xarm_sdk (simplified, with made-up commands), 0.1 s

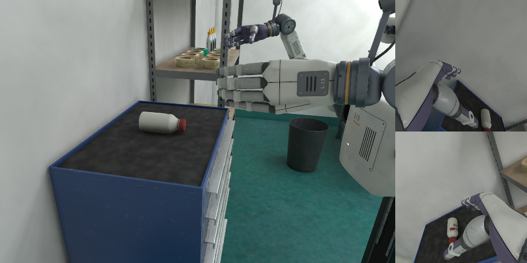R 471 -394 333, 60 71 -37, 77 -64 1, 96, tips 15 -12 123, 21 106 124, 4 106 125, -13 107 122, -28 104 102. L 551 296 344, 39 -90 -18, -92 -39 0, 96, tips 15 12 123, 21 -106 124, 4 -106 125, -13 -107 122, -28 -104 102. Base. Camera 656 777 444, -3 -92 -40, -100 2 2
right.set_servo_cartesian([471.4, -394.3, 332.6, 178.4, -68.0, 51.8])
right.set_gripper_position(850)
right.move_thumb(14.9, -12.0, 123.1)
right.move_index(21.1, 105.6, 124.2)
right.move_middle(3.9, 106.3, 125.3)
right.move_ring(-12.5, 106.7, 121.6)
right.move_little(-28.1, 104.4, 102.2)
left.set_servo_cartesian([550.9, 295.7, 344.3, -179.1, -79.5, -67.8])
left.set_gripper_position(850)
left.move_thumb(15.0, 12.0, 123.1)
left.move_index(21.1, -105.6, 124.2)
left.move_middle(4.0, -106.2, 125.3)
left.move_ring(-12.6, -106.9, 121.5)
left.move_little(-28.1, -104.4, 102.2)
base.move(0.0, 0.0, 0.0)

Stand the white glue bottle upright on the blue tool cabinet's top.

right.set_servo_cartesian([470.2, -395.2, 333.0, 178.3, -68.1, 51.8])
left.set_servo_cartesian([550.0, 294.5, 345.2, -178.8, -79.4, -68.2])
base.move(8.4, -2.2, 3.6)
